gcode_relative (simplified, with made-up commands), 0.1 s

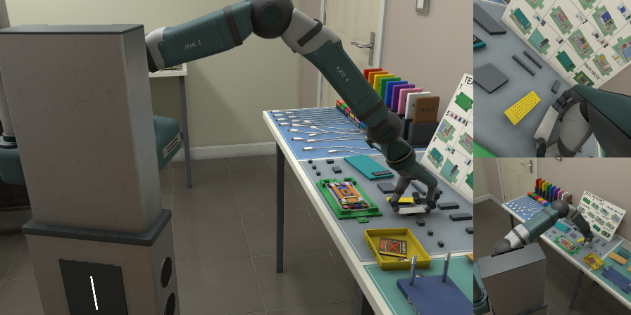R 222 -645 13, -5 9 -99, 26 -96 -10, 42, tips 15 8 118, 15 86 119, 6 43 74. Base. Camera -829 -454 573, 90 21 -38, 21 -98 -3

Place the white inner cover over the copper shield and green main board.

G91 G1 X0.0 Y0.0 Z0.0 A0.0 B0.0 C0.0 S38.2
M100 (thumb) 0.0 1.6 -0.5
M100 (index) 0.0 -1.0 0.0
